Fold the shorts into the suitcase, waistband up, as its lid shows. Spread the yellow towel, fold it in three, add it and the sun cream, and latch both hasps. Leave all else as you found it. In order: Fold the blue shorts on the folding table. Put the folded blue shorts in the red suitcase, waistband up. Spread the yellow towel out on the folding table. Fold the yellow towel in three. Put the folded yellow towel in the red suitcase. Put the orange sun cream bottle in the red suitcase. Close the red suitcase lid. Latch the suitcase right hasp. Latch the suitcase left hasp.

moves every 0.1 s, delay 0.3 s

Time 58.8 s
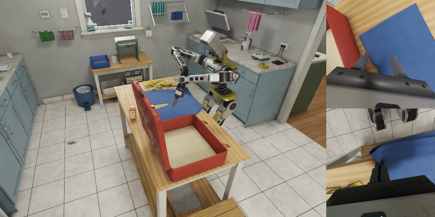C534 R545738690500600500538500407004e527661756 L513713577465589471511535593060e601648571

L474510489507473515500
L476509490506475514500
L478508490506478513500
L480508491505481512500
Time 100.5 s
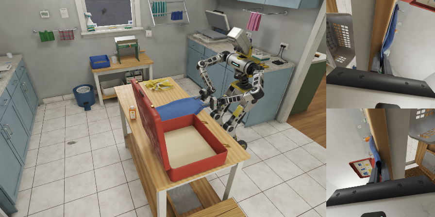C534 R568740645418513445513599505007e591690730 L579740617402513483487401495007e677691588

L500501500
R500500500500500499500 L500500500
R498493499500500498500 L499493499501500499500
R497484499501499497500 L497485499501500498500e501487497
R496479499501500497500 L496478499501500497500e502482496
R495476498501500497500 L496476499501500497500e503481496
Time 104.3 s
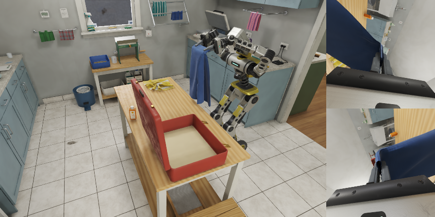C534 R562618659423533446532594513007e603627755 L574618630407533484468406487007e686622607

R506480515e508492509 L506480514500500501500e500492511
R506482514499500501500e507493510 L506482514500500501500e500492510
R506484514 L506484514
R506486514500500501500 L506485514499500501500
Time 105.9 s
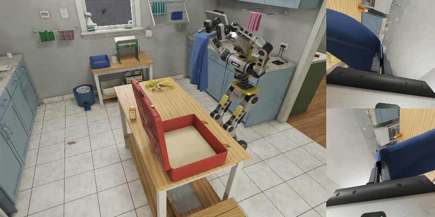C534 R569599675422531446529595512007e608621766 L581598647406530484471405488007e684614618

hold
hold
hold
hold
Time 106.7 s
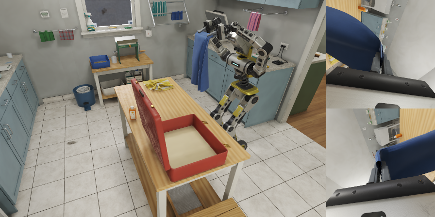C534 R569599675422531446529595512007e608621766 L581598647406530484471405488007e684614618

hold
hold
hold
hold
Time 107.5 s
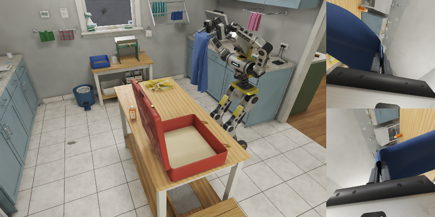C534 R569598675422531446529595512007e608621765 L581598647406530484471405488007e684614618

hold
hold
hold
hold
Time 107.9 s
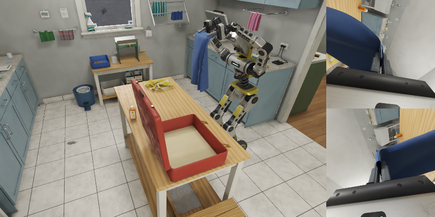C534 R569598675422531446529595512007e608621765 L581598647406530484471405488007e684614618

hold
hold
hold
hold
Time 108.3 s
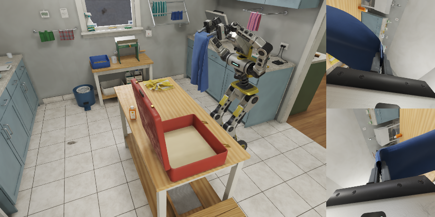C534 R569598675422531446529595512007e608621765 L581598647406530484471405488007e684614618

hold
hold
hold
hold
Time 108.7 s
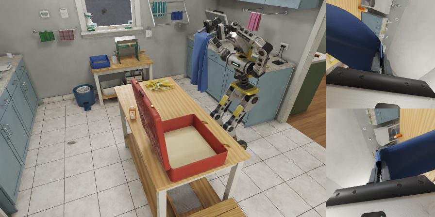C534 R569598675422531446529595512007e608621765 L581598647406530484471405488007e684614618

hold
hold
hold
hold
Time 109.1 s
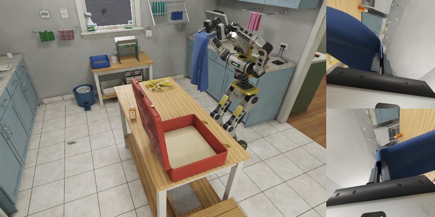C534 R569598675422531446529595512007e608621765 L581598647406530484471405488007e684614618

hold
hold
hold
hold
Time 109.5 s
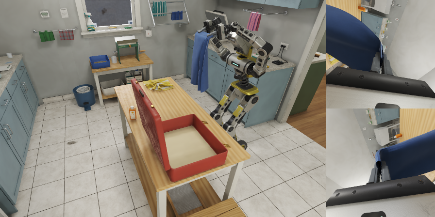C534 R569598675422531446529595512007e608621765 L581598647406530484471405488007e684614618

hold
hold
hold
hold
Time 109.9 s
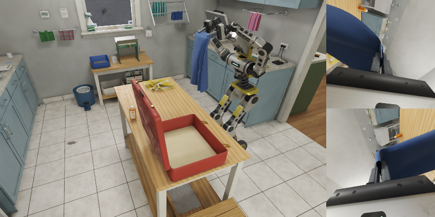C534 R569598675422531446529595512007e608621765 L581598647406530484471405488007e684614618

hold
hold
B501500503
B502500510
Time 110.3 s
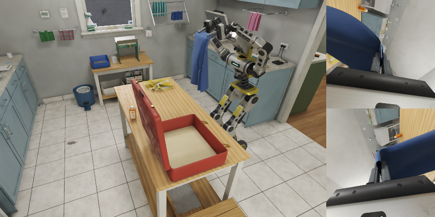C534 R569598675422531446529595512007e608621765 L581598647406530484471405488007e684614618

B503500518
B504500526
R501500499 L501500499 B505500534
B506500541
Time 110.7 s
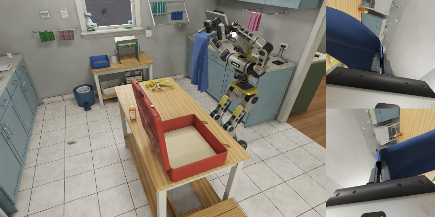C534 R569598673423531444529595512007e607621764 L581598645406530482472405488007e685614618

B507500548
L501499499 B507501555
B508501561
B509501565
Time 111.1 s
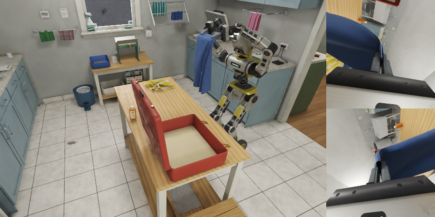C534 R573598655431531434527595516007e598621750 L589598629410530470473405484007e696614616

R500500499 B510500570
B511500574
B511501577
B511501579
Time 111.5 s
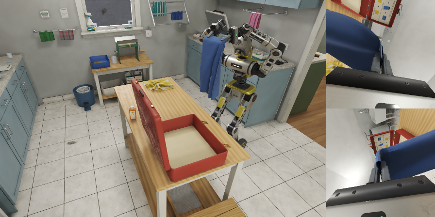C534 R583598631446531422523595521007e589621729 L604598608417530452477405479007e712614617

B511501580
R501499501499499500500 B512501581
B512501580
B511501579
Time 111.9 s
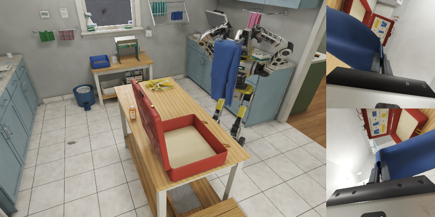C534 R602599604466531411518595526007e584621701 L628598587431530434483405474007e730614622

B511501578
L501499501 B511500575
B510500571
B509501567
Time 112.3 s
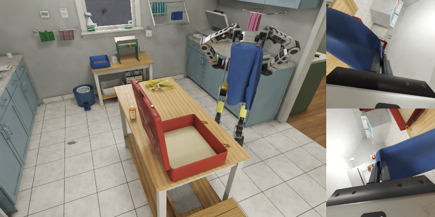C534 R624598585487530406512595529007e584621679 L652598574447530421489405471007e743614629

B509501562
B508500557
R499500500 B507500550
R498500501 B506500543
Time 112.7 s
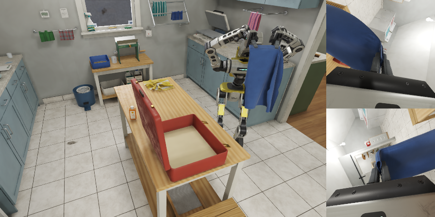C534 R652598570510530405504595531007e592621649 L682598566468530410496405469007e759614642

B505500536
L499500500 B504500529
B503500521
R499499500500501500500 B502500513
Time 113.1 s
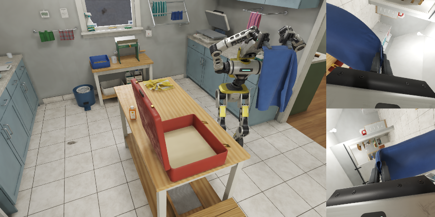C534 R669599564523530407500595531007e599621634 L700598565480530407500405469007e765614651

R498499500 L499499500 B502500505
R499500501 B505500501
B512500500
B521500500
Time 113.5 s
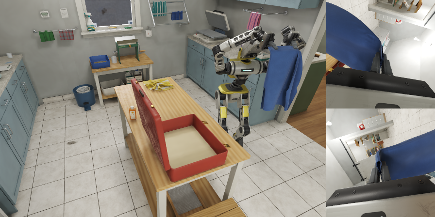C534 R675598563526530408499595531007e602621630 L705598565484530406502405469007e766614653

B531500500
B539500500
B546500500
B552500500
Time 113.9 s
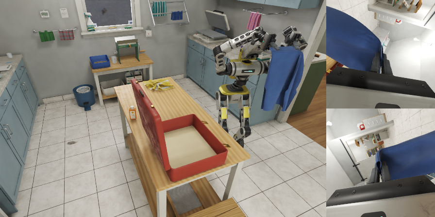C534 R675598555526530408499595531007e603621621 L706598557484530406502405469007e767614645

R500500499 B557500500
B561500500
B565500500
L500500500 B567500500
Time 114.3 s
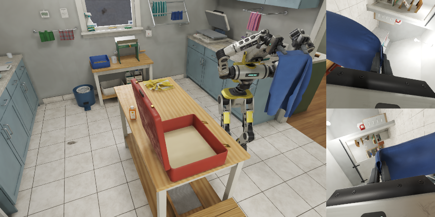C534 R676598535526530408499595531007e604621605 L707598537484530406502405469007e768614629

B568500500
B568500500
B567500500
B564500500
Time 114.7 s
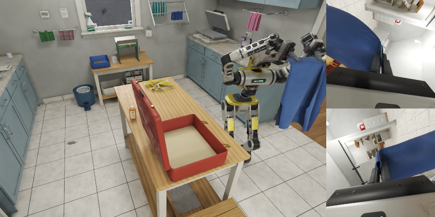C534 R679599502526530408499595531007e606621569 L710598504484530406502405469007e771614593

B561500500
B556500499
B550500499
B544500500
